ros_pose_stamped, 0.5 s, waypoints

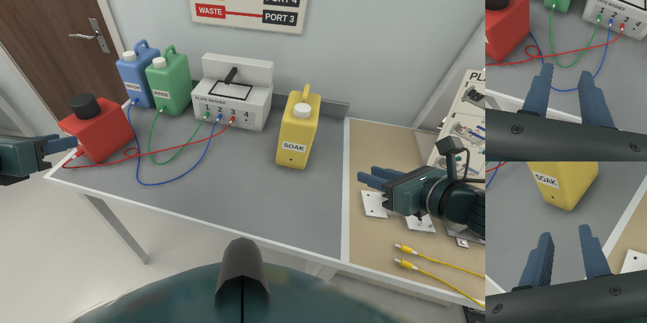R 422 -272 191, 77 35 -53, 41 -91 -1, 29. L 433 341 278, 84 -17 -52, -18 -98 3, 29. Base. Head 0 48. Camera 108 1 582, 67 0 -74, 0 -100 0
right_pose: {position: {x: 0.4223, y: -0.2715, z: 0.1907}, orientation: {x: -0.856, y: -0.181, z: -0.474, w: 0.104}}
right_gripper: {position: 0.0285}
left_pose: {position: {x: 0.4328, y: 0.3407, z: 0.2781}, orientation: {x: 0.870, y: -0.070, z: 0.485, w: 0.058}}
left_gripper: {position: 0.0285}
base: {forward: 0.0000, left: 0.0000, turn_left: 0.000}
head: {pan: -0.001, tilt: 0.838}

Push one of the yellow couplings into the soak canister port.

right_pose: {position: {x: 0.4223, y: -0.2719, z: 0.1905}, orientation: {x: -0.856, y: -0.181, z: -0.474, w: 0.105}}
left_pose: {position: {x: 0.4328, y: 0.3402, z: 0.2783}, orientation: {x: 0.870, y: -0.070, z: 0.485, w: 0.058}}
base: {forward: -0.0484, left: -0.0885, turn_left: 0.070}
